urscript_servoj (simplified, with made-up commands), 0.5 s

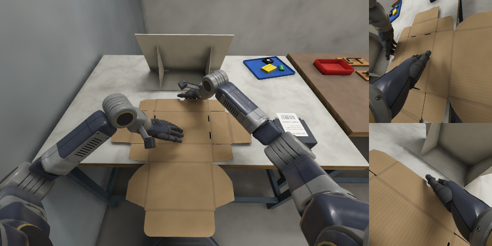R joints 13 62 -57 60 46 -67 30, 642 -22 793, -14 22 -97, 98 18 -10, 0, tips 65 96 80, 23 81 105, 5 84 111, -13 78 106, -32 69 91. L joints 44 56 -76 109 59 -85 2, 425 93 816, -11 14 -98, -60 78 18, 28, tips 56 -104 75, 26 -141 101, 4 -153 101, -18 -145 97, -39 -123 85. Torso joints 469. Base. Head 0 50. Camera 111 1 1326, 64 0 -77, 0 -100 0
right: servoj([0.2212, 1.0738, -1.0009, 1.0525, 0.7996, -1.1619, 0.5318])
right: rq_move(255)
right: set_thumb([0.065, 0.096, 0.080])
right: set_index([0.023, 0.081, 0.105])
right: set_middle([0.005, 0.084, 0.111])
right: set_ring([-0.013, 0.078, 0.106])
right: set_little([-0.032, 0.069, 0.091])
left: servoj([0.7690, 0.9830, -1.3223, 1.9045, 1.0355, -1.4870, 0.0335])
left: rq_move(180)
left: set_thumb([0.056, -0.104, 0.075])
left: set_index([0.026, -0.141, 0.101])
left: set_middle([0.004, -0.153, 0.101])
left: set_ring([-0.018, -0.145, 0.097])
left: set_little([-0.039, -0.123, 0.085])
set_torso([0.469])
set_base([0.000, 0.000, 0.0000])
set_head([0.0021, 0.8706])

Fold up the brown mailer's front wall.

right: servoj([0.2197, 1.0735, -1.0005, 1.0467, 0.8007, -1.1586, 0.5288])
right: set_thumb([0.065, 0.096, 0.079])
right: set_middle([0.004, 0.084, 0.111])
right: set_ring([-0.013, 0.079, 0.106])
left: servoj([0.8032, 0.9142, -1.4165, 1.8582, 0.9548, -1.3978, 0.0052])
left: set_index([0.027, -0.144, 0.097])
left: set_middle([0.004, -0.153, 0.103])
left: set_little([-0.040, -0.123, 0.085])
